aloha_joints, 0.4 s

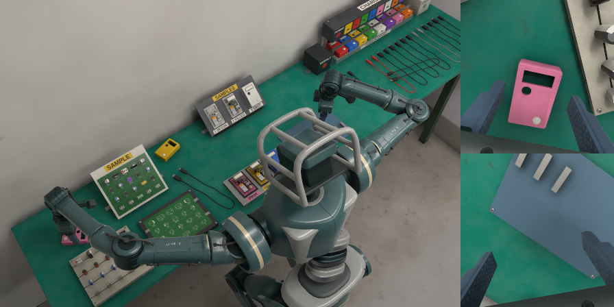R joints 123 90 -102 129 89 -102 -8, 341 -393 131, 21 -14 -97, -68 69 -25, 96. L joints 104 61 -111 49 -79 88 -136, 501 580 57, 0 1 -100, -84 55 0, 70. Torso joints 263. Base. Camera -417 558 1474, 49 -33 -81, -60 -80 -3
[1.824, 1.066, -1.946, 0.864, -1.385, 1.533, -2.376, 0.64, 2.152, 1.572, -1.789, 2.257, 1.557, -1.773, -0.132, 0.87, 0.263, 0.000, 0.000, 0.000]

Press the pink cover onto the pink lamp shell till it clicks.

[1.772, 1.018, -1.938, 0.750, -1.361, 1.513, -2.441, 0.64, 2.152, 1.571, -1.789, 2.257, 1.557, -1.772, -0.131, 0.87, 0.263, 0.000, 0.000, 0.000]
